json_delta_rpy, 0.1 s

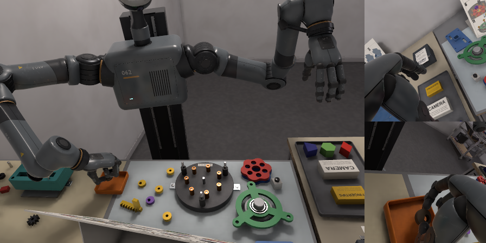R 407 -146 42, 2 0 -100, -56 83 -1, 11, tips 17 27 108, 26 64 109, 6 45 66, -13 42 58. L 370 504 281, 0 0 -100, -100 0 0, 96, tips 17 13 122, 29 -106 123, 6 -107 125, -18 -107 121. Base. Camera 994 154 663, -81 -4 -58, 3 99 -12

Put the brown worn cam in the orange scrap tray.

{"right": {"position": {"x": -0.4, "y": -0.1, "z": -7.8}, "grip": 0.08}}
